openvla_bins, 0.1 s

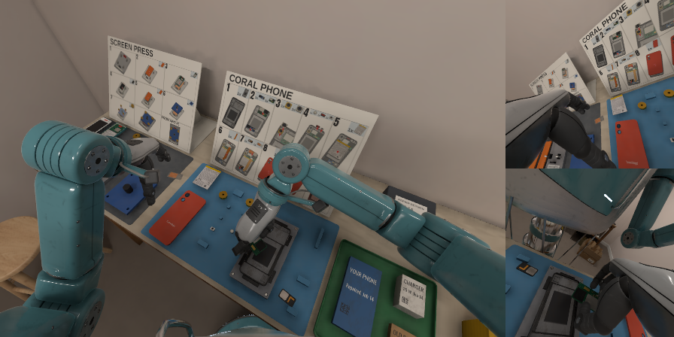R 4 174 519, 1 65 76, -78 48 -40, 18, tips 17 24 107, 17 69 107, 6 45 65. L -212 19 496, 0 62 78, 0 78 -62, 96, tips 15 12 123, 21 -106 124, 4 -106 125. Base. Head 0 52. Camera 588, 0 -62 -78

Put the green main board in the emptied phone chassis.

140 126 138 128 117 114 7 128 128 128 128 128 128 128 128 128 128 128 128 128 128 128 255 128 128 128 128 128 128 128 128 128 128 128 128 128 128
